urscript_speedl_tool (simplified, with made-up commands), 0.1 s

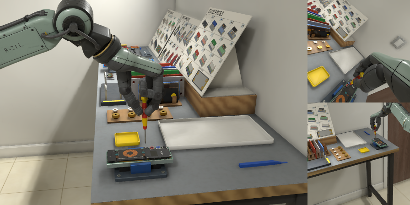R -25 274 698, 11 99 4, 90 -12 43, 1, tips 21 45 148, 31 67 150, 7 63 149, -14 50 69. Base. Camera 425, 0 35 94, 100 0 0

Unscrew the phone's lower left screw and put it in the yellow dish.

speedl(in_tool([0.002, 0.004, 0.003, -0.08, -0.10, 1.01]), a=5)
rq_move(255)
set_thumb([0.000, 0.000, 0.000])
set_index([0.000, 0.000, 0.000])
set_middle([0.000, 0.000, 0.000])
set_ring([0.000, 0.000, 0.000])
set_base([0.000, 0.000, 0.00])
